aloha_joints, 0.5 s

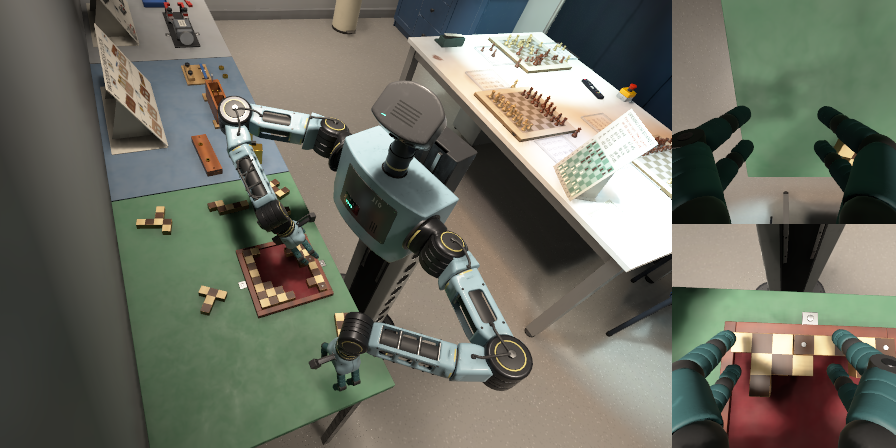R joints 98 44 -117 131 114 -68 -5, 216 -99 71, -51 11 -85, 18 98 2, 86, tips 19 -51 131, 19 51 131, -19 51 131, -19 -51 131. L joints 96 76 -104 130 -94 83 -49, 366 271 91, 0 0 -100, -22 -97 0, 59, tips 19 38 131, 19 -37 131, -19 -38 131, -19 38 131. Torso joints 641. Base. Camera 737 450 1101, -49 -42 -76, -79 59 18
[1.677, 1.330, -1.816, 2.262, -1.643, 1.444, -0.863, 0.53, 0.019, 0.038, 0.131, 0.019, -0.037, 0.131, -0.019, -0.038, 0.131, -0.019, 0.038, 0.131, 1.712, 0.760, -2.039, 2.278, 1.992, -1.191, -0.091, 0.77, 0.019, -0.051, 0.131, 0.019, 0.051, 0.131, -0.019, 0.051, 0.131, -0.019, -0.051, 0.131, 0.641, 0.000, 0.000, 0.000]

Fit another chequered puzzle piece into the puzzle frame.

[1.681, 1.334, -1.813, 2.263, -1.638, 1.449, -0.866, 0.53, 0.019, 0.037, 0.131, 0.019, -0.038, 0.131, -0.019, -0.039, 0.131, -0.019, 0.039, 0.131, 1.780, 0.631, -1.970, 2.103, 1.849, -1.335, -0.783, 0.77, 0.019, -0.051, 0.131, 0.019, 0.051, 0.131, -0.019, 0.052, 0.131, -0.019, -0.051, 0.131, 0.639, 0.000, 0.000, 0.000]
